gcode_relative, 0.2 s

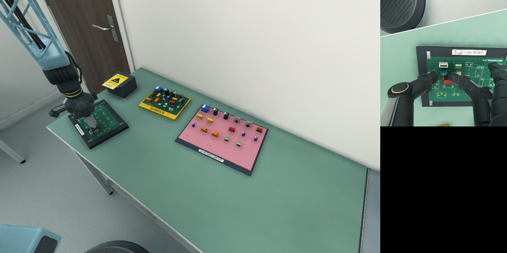R 611 49 55, 2 2 -100, 71 70 3, 20, tips 0 -23 176, 30 99 175, 0 21 178, -30 100 174. Camera 96 -399 674, 66 4 -75, 7 -100 1

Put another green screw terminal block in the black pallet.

G91 G1 X-0.7 Y-17.5 Z17.1 A-0.1 B-0.1 C-4.3 S25.1
M100 (index) 0.0 10.8 -7.4
M100 (ring) 0.0 12.0 -8.7
